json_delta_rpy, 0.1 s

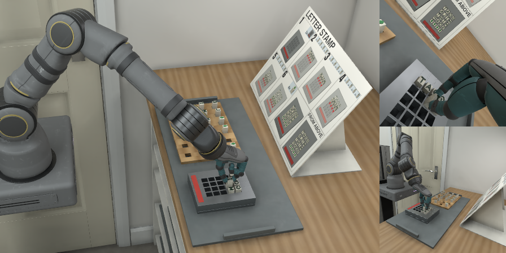R 537 -197 64, 0 0 -100, 100 -3 0, 3, tips 13 28 104, 13 48 106, 6 38 53. Base. Camera 232 -1017 913, 19 76 -63, 98 -22 3

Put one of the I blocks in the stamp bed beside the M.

{"arm": {"grip": 0.00}}
